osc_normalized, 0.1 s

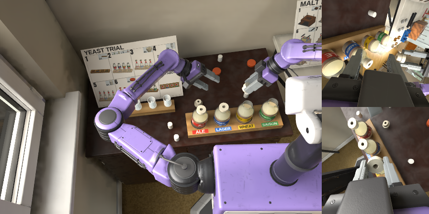R 445 -4 240, -9 56 -82, 94 -22 -25, 37. L 489 137 205, -12 -77 -63, 3 -64 77, 58. Base. Camera -134 226 1193, 46 10 -88, 1 -99 -11

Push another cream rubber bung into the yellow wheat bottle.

[-0.032, -0.007, -0.021, -0.167, -0.036, 0.036, 1.00, 0.004, 0.025, -0.057, 0.103, -0.073, -0.122, -0.23, 0.000, 0.000, 0.000]
